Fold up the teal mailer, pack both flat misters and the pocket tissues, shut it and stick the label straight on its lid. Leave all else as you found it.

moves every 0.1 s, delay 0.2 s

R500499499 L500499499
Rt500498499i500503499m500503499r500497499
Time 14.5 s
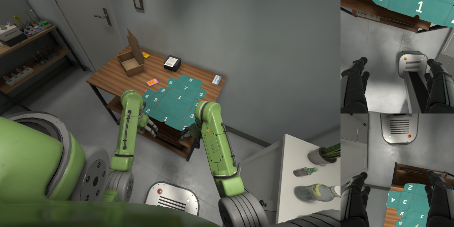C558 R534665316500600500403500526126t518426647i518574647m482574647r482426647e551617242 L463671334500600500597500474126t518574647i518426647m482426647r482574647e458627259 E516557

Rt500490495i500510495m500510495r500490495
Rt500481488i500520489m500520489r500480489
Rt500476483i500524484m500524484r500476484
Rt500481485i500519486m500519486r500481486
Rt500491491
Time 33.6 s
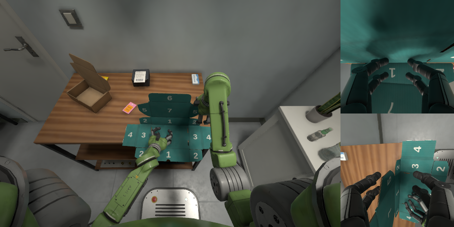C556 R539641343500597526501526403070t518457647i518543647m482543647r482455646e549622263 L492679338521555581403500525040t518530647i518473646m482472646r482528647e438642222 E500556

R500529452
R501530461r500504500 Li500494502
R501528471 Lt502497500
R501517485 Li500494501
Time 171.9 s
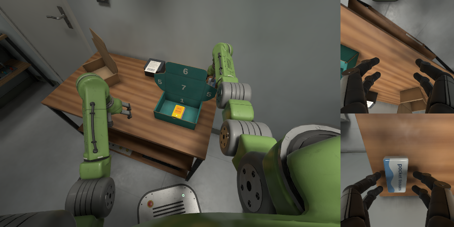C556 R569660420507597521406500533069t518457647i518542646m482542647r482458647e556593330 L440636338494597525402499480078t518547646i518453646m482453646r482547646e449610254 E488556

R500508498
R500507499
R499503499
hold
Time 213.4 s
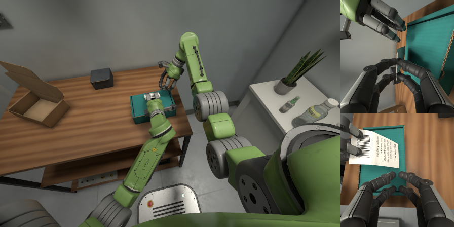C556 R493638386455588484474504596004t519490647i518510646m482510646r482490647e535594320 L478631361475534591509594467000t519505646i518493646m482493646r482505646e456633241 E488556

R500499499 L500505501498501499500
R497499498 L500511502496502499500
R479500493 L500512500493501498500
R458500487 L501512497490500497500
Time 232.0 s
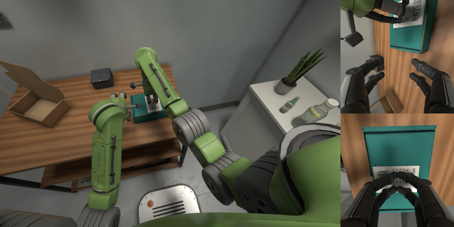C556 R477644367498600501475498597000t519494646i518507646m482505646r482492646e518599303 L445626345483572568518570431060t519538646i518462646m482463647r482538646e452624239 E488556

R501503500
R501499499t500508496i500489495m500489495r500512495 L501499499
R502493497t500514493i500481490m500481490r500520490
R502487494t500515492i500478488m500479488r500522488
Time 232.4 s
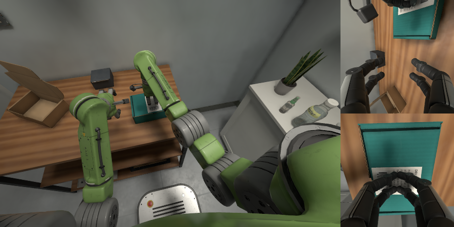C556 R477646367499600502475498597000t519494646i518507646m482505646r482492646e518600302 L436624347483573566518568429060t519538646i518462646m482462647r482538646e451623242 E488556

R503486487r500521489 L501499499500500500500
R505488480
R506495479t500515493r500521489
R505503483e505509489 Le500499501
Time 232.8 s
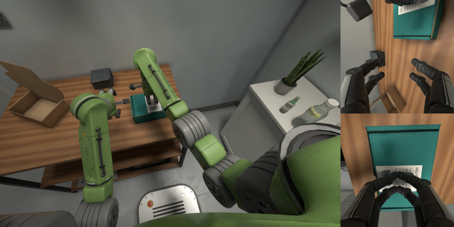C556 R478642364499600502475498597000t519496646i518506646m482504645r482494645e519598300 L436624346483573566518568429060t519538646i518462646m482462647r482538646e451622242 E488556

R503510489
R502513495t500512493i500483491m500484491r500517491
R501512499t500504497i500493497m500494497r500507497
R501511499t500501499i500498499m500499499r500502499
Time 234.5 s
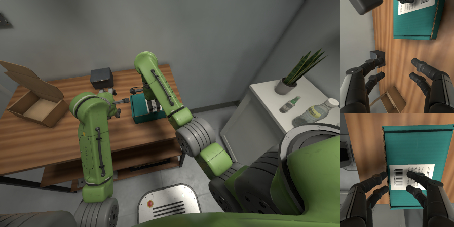C556 R480640358499600502475498597049t518467647i518533647m482532647r482468647e522599295 L436623347483573566519568429060t519538646i518462646m482462647r482538646e451622242 E488556

R538480508503501508500
R539484509504501512500
R541487508505502516500
R542488508506502519500
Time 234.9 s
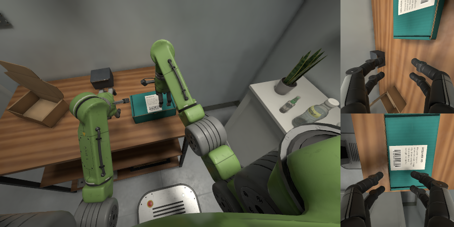C556 R494630361493600505476494597060t518462647i518538647m482538647r482462647e529596293 L436624347483573566518568429060t519538646i518462646m482462647r482538646e451622242 E488556

R542489508507502520500
R542490509507502520500
R533492507506502515500
R516495503503501507500
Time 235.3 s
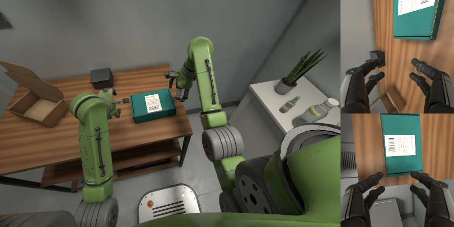C556 R510625365468594513482480596060t518462647i518538647m482538647r482462647e542600289 L436623347483573566518568429060t519538646i518462646m482462647r482538646e451622242 E488556

hold
R499499499
hold
hold
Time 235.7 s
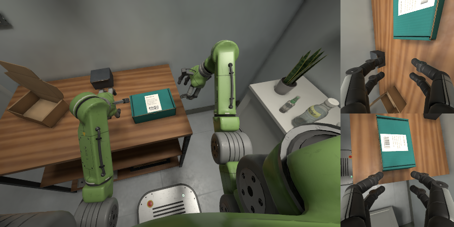C556 R518623368455588518487473595060t518462647i518538647m482538647r482462647e547602287 L436623347483573566518568429060t519538646i518462646m482462647r482538646e450622242 E488556

hold
hold
hold
hold
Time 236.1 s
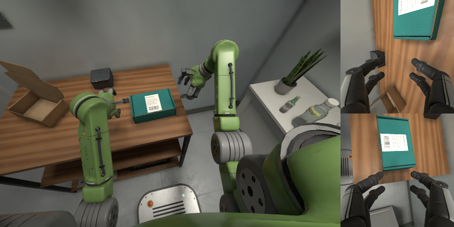C556 R518623368456588518487473595060t518462647i518538647m482538647r482462647e547602287 L436623347483573566518568429060t519538646i518462646m482462647r482538646e450622242 E488556

hold
hold
hold
hold
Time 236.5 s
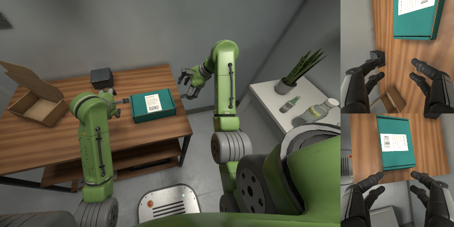C556 R518623368456588518486473595060t518462647i518538647m482538647r482462647e547602287 L436623347483573566518568429060t519538646i518462646m482462647r482538646e451622242 E488556

hold
hold
hold
hold
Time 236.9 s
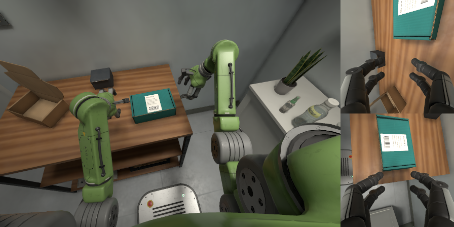C556 R518623368456588518486473595060t518462647i518538647m482538647r482462647e547602287 L436623347483573566518568429060t519538646i518462646m482462647r482538646e451622242 E488556

done
